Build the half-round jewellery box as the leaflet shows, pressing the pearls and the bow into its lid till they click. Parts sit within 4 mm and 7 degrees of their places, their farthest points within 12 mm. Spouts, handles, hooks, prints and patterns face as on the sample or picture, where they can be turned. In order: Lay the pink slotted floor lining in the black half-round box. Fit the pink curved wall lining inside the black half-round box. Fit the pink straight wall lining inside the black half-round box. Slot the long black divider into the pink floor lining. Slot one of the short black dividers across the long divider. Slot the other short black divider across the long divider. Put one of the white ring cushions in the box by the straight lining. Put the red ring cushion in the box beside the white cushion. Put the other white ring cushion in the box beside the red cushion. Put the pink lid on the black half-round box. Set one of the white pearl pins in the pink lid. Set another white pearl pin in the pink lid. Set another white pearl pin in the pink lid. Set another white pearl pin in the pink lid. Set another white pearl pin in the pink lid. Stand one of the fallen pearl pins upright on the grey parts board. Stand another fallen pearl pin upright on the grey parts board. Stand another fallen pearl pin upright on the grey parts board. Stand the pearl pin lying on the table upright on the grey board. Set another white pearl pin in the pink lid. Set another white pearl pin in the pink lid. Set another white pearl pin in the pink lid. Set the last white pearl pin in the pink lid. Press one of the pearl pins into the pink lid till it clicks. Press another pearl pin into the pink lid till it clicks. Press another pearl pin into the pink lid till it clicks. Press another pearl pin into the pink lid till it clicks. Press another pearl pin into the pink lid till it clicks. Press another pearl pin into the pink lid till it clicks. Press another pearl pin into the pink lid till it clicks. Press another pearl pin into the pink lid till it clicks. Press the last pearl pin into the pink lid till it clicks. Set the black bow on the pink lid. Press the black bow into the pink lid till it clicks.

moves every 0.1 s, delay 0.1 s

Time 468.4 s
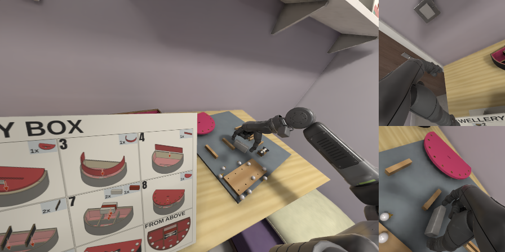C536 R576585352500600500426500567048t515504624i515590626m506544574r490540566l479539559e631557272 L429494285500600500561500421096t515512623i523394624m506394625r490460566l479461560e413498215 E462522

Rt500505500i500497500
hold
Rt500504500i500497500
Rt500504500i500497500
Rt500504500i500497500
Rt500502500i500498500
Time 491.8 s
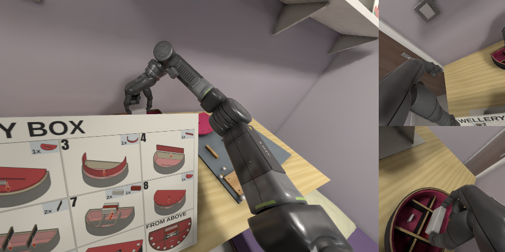C536 R462569358500600500415500447035t515513624i515581626m506544572r491541564l479539557e540544330 L430494284500600500561500421096t515512623i523394624m506394625r490460566l479461560e414498215 E462522

hold
hold
R500499498
R500501498
R501506499500499501500
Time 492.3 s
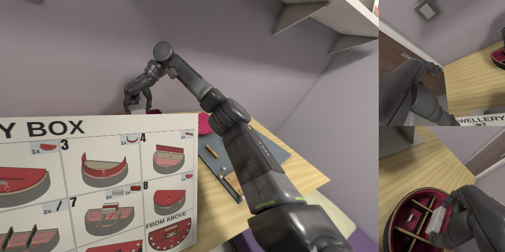C536 R462569358500600500415500447035t515513624i515581626m506544572r491541564l479539558e539544330 L430494284500600500561500421096t515512623i523394624m506394625r490460566l479461560e414498215 E462522

R502509499500499502500
R501511499
R501511499
R500510499
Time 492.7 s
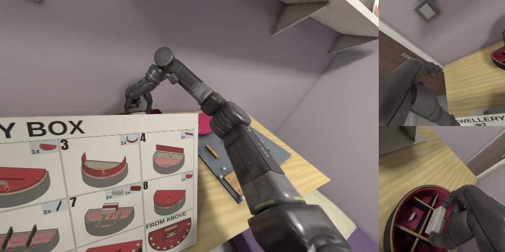C536 R463573358498600500416498446035t515513624i515581626m506544572r491541564l479539558e541547330 L429494284500600500561500421096t515512623i523394624m506394625r490460566l479461560e413498215 E462522

R500509498
R500508498
R501508499
R501507499
